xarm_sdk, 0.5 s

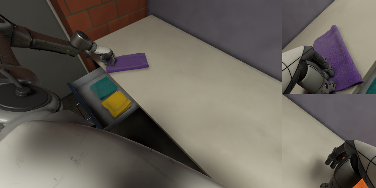R 373 -590 1003, 0 0 -100, 91 -41 0, 46, tips 14 20 134, 25 82 135, 6 82 135, -11 82 131. L 582 489 842, 2 -2 -100, -74 68 -3, 11, tips 17 -38 134, 25 -64 135, 6 -66 135, -11 -60 131. Base. Head 25 58. Camera 116 29 1431, 48 22 -85, 42 -91 0
right.set_servo_cartesian([372.9, -590.4, 1002.9, -179.8, 0.2, 65.6])
right.set_gripper_position(373)
right.move_thumb(13.5, 19.9, 134.3)
right.move_index(25.0, 81.6, 135.0)
right.move_middle(6.4, 81.7, 135.1)
right.move_ring(-11.5, 82.3, 131.1)
left.set_servo_cartesian([582.3, 488.5, 841.5, -178.5, -0.2, -132.6])
left.set_gripper_position(89)
left.move_thumb(16.5, -37.8, 133.6)
left.move_index(24.8, -64.1, 135.1)
left.move_middle(6.5, -65.6, 135.1)
left.move_ring(-11.0, -60.0, 131.4)
base.move(0.0, 0.0, 0.0)
head.move(24.9, 57.9)

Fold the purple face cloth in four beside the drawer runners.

right.set_servo_cartesian([372.8, -590.3, 1002.9, -179.8, 0.2, 65.6])
right.set_gripper_position(371)
right.move_thumb(13.4, 20.6, 134.3)
right.move_index(25.0, 81.7, 135.0)
right.move_middle(6.4, 81.8, 135.2)
right.move_ring(-11.5, 82.5, 131.1)
left.set_servo_cartesian([558.9, 486.9, 841.2, -178.7, -0.1, -125.1])
left.set_gripper_position(98)
left.move_thumb(16.0, -37.3, 133.8)
left.move_index(24.9, -64.0, 134.7)
left.move_middle(6.5, -65.4, 135.1)
base.move(0.0, 0.1, 0.0)
